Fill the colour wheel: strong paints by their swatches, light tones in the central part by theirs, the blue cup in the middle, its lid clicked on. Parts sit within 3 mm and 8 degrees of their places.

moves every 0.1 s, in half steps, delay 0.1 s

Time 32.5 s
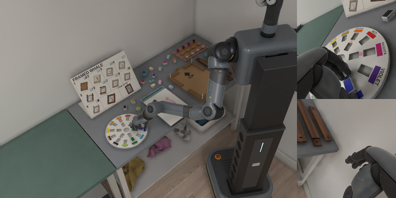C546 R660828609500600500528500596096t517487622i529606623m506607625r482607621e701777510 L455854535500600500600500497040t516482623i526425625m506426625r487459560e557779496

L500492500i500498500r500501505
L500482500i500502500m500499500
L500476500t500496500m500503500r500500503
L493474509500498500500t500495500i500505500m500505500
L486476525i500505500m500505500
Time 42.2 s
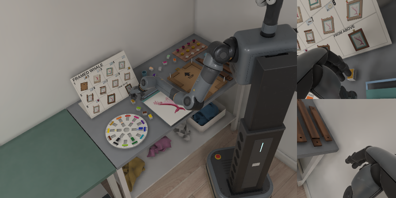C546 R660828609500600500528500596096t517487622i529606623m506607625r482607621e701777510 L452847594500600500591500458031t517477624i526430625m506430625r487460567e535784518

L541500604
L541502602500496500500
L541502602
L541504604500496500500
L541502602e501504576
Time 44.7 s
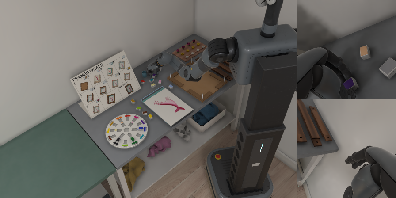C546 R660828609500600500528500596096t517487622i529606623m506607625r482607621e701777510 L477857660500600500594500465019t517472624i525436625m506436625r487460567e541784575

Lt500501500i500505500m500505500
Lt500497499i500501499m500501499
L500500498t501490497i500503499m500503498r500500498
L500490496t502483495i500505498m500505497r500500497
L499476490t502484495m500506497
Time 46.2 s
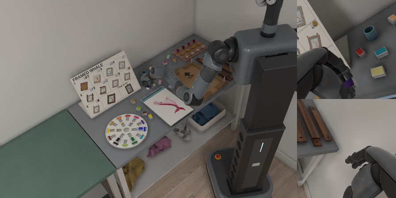C546 R660828609500600500528500596096t517487622i529606623m506607625r482607621e701777510 L467846613500600500580500440015t517469623i525438625m506438624r487459558e536786524

L476498389500522500500
L476498389500522500500
L476500389500522498500
L476502389500522498500
L476504387500522498500
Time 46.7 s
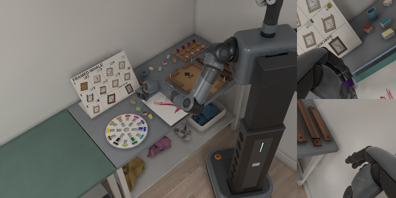C546 R660828609500600500528500596096t517487622i529606623m506607625r482607621e701777510 L461845586500600500567500426015t517469623i525438625m506438624r487458556e534775504

L476506387500522500500e467408439
L478510390500520498500e462402454
L480514390500518498500e460406470
L481516402500516498500e471432485
L483516418500514498500
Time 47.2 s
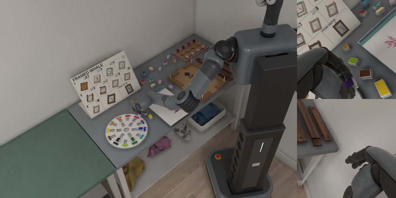C546 R660828609500600500528500596096t517487622i529606623m506607625r482607621e701777510 L455847557500600500552500415015t517469623i525438625m506438624r487458556e525752490

L489516447
L495516467500504500500
L499510486500502500500
hold
hold
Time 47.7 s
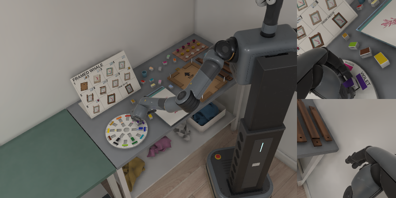C546 R660828609500600500528500596096t517487622i529606623m506607625r482607621e701777510 L452851546500600500548500412015t517469623i525438625m506438624r487458556e525751489

L500500500
hold
L498502502500502500500
L498504504500504500500
L500506502
L500508500
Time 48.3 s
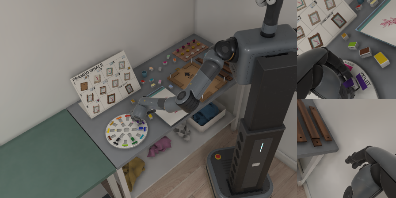C546 R660828609500600500528500596096t517487622i529606623m506607625r482607621e701777510 L452851546500600500546500411015t517469623i525438625m506438624r487458556e525752490

L500508500
L500506500
L500504500
L500504500
hold
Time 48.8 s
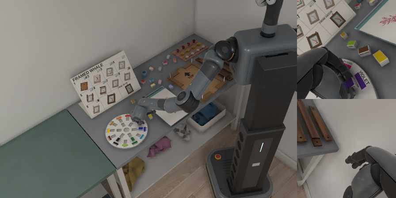C546 R660828609500600500528500596096t517487622i529606623m506607625r482607621e701777510 L452853546500600500546500411015t517469623i525438625m506438624r487458556e525753491

hold
hold
L502500500t501493499i500504499m500503499
L500502500t500501500i500501500m500501500
L500502500i500499500m500499500
Lt500501500i500498500m500498500
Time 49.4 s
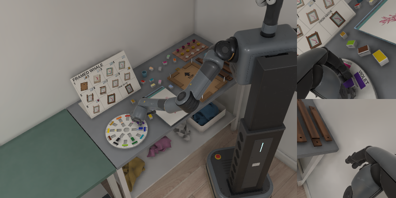C546 R660828609500600500528500596096t517487622i529606623m506607625r482607621e701777510 L452854546500600500546500411017t517471624i525438625m506438625r487458556e525753491

Lt500501500i500497500m500497500
Lt500502500i500496500m500497500
Lt500507500i501490500m500493500r500501504
L502500498t500509500i501490500r500502506
L502496498t501508500i501491500m500495500r500502506
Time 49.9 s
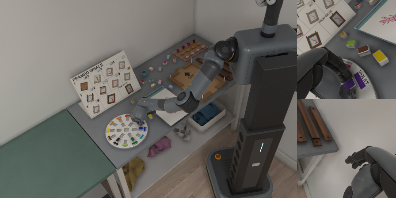C546 R660828609500600500528500596096t517487622i529606623m506607625r482607621e701777510 L452854546500600500546500411028t516476624i526431625m506432625r487459558e525754491

L500492500t500503500r500501506
L498484500t500499500i500501500
L500478500t500496500i500503500m500501500r500500504
L503474508500504500500t500496500i500501500r500499502
L508474519500510500500t501491499i500503500m500504499r500499499
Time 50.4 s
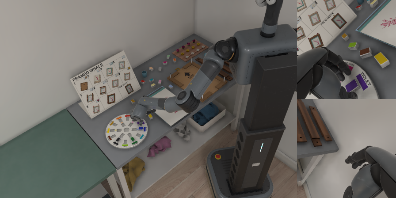C546 R660828609500600500528500596096t517487622i529606623m506607625r482607621e701777510 L452850546500600500546500411034t517478624i526427625m506429625r487460566e525751490

L515478535500518500500t500499500i500501500m500501500r500499500
L520486550500526500500t500501500i500503500m500499500
L521494558500532500500r500500501e482506520
L521500556500534500500i500501500e480510524
L521506554502532500500e482516526
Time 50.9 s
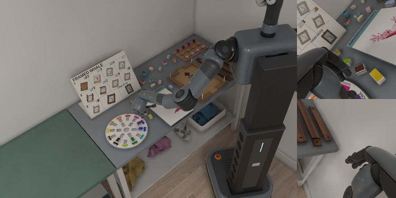C546 R660828609500600500528500596096t517487622i529606623m506607625r482607621e701777510 L457846559500600500523500403031t517477623i526429625m506429624r487459566e522750492

L520512548500528500500e485522529
L515516535500520498500e490520525
L510514523500512500500
L505510510
hold
